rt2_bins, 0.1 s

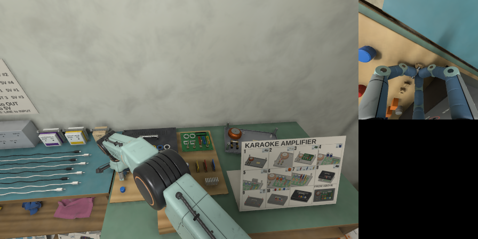R 534 461 17, 15 0 -99, 99 6 15, 4, tips 0 -12 132, 7 5 132, -6 5 132. Base. Camera 55 208 762, 75 -1 -66, -2 -100 0

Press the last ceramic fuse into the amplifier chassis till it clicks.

0 128 127 134 128 128 128 255 128 128 128 128 128 128 128 128 128 128 128 128
